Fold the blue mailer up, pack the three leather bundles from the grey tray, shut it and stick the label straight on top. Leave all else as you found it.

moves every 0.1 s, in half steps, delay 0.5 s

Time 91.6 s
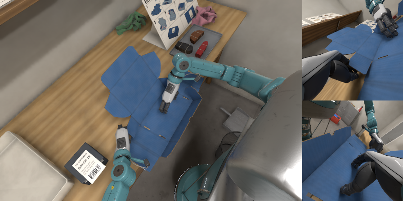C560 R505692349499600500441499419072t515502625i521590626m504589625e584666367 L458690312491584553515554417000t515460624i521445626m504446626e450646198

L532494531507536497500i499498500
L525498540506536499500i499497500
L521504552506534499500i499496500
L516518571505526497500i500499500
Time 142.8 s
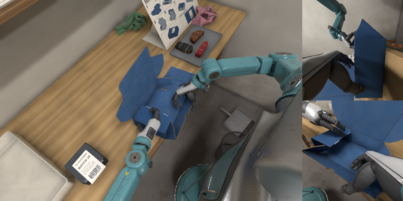C560 R521689344504587452410524536060t515503624i521578626m504576625e614647366 L479677325466560573428533439068t515496624i521412625m504412625e452634212

Ri500494500m500495500 Lt500496500
Ri500494500m500495500
Ri500494500m499500500
R500502500502500502500i500494500 Lt501496500
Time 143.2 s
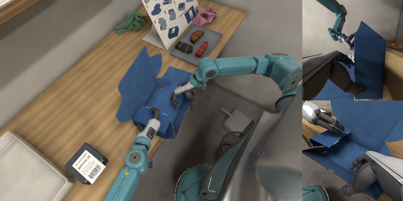C560 R520689344505587451410525535055t515501624i521571626m504570625e613648366 L479677325466560573428533439069t515496625i521412625m504412625e452634211

R502502500506498513500i500494500
R504502499512496526500i500494500 Lt501496500
R506502499517494533500i500493499 Lt501496500i501501500
R508500499517494535500i500493499 Lt501496500
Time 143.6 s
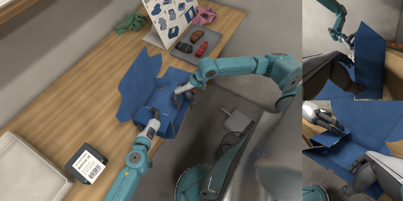C560 R520689344505587451410525535049t515500624i521563626m504566626e613648366 L479677325466560573428533439069t515496625i521412625m504412625e452634211

R508500499517494535500t500509500i500496498m501498499
R506500499517494533500t500510500i500497498m501497499
R507500497517494533500t500510500i500497499m500496499
R506502499516494531500t500508500i500495500m500495500 Lt500498500
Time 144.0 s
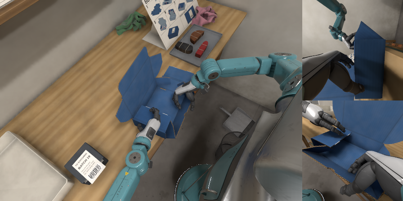C560 R520689344495590457407511535045t515502624i521556626m504566625e620646364 L479677325467560573428533439068t515495624i521411625m504412625e452634212

R504502499509496520500t500506500i500495500m500495500 Lt500499500i500503501
Rt500506500i499494499m500494500
Rt500506500i499493498m500494500
Rt500507499i499493497m500494499
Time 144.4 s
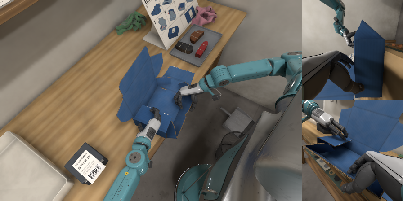C560 R521689345474591468406484530033t515510624i521551624m504564624e629643361 L479677325467560573428533440066t515493624i522411625m504412625e452634212

Rt500508499m500495499 Lt499500500
Rt500508499i499492497m500496500 Li500503500
Ri499491496m500497500
Rt500507499i499490495m500496499 Li500503499
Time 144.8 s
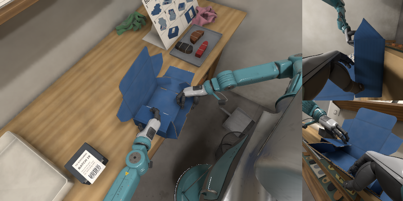C560 R521689345464589472408471527021t515517624i521548625m504558625e632642359 L479677325467560573428533440066t515493624i521411626m504412625e452634211

Rt500507499i499489495 Lt500501500
Rt500507499i499488495m500497499
R502504498500500498500t500507499i499487494m500497499
Ri499486493 Li500501500
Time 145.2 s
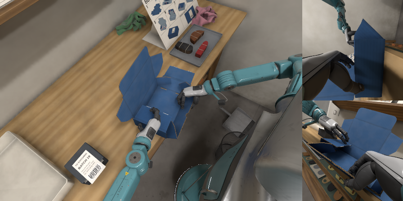C560 R521689345463589472408471527012t515523624i521548625m504552624e632642359 L479677325467560573428533440066t515493624i521412626m504412625e452634211

Rt500506499i499485493m501497499
Rt501509498m501495499
R502504500499500496500i498488494m500497499 Li501500501
R498504502494500485500i498489495m500497499
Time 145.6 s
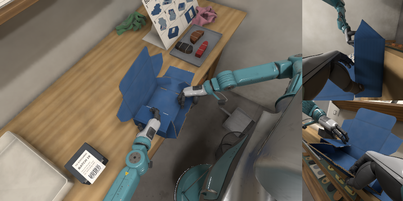C560 R521689345463589472408470527006t515528623i520547625m504549623e632643359 L479677325467560573428533439066t515494624i521413625m504412625e452634212

R493502503488498472500i498489494
R491502505485498465500t500508498i498488494
R491502505483500465500
R493502505483500465500
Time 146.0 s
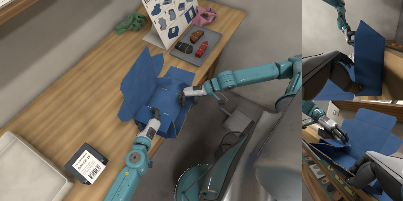C560 R521689345463589473409470528001t516530623i521544624m505546623e632643359 L479677325467560573428533440066t515494624i521413625m504412625e452634211

R491502507483498465500
R491502507483498465500
R489502505483498465500
R489502505483498465500 Li500501499
